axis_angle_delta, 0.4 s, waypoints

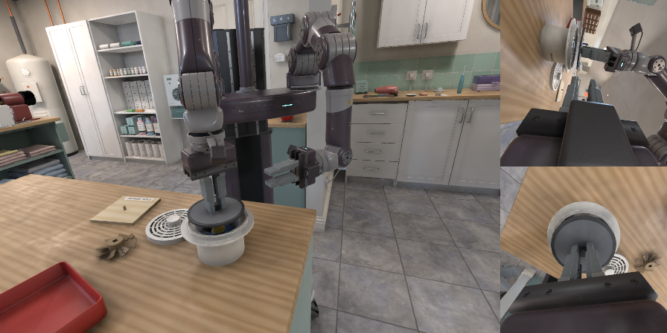R 478 -267 118, 0 0 -100, 21 -98 0, 14. L 423 -115 123, 17 -98 -3, 1 -3 100, 21. Base. Camera 940 -335 374, -89 29 -36, 33 94 -7

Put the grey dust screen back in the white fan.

right position: 0.0 0.1 -0.4; rotation: 0.08 -0.99 -0.13 0.3; gripper: 0.0
left position: 0.0 0.0 0.0
base: 0.0 0.0 0.0
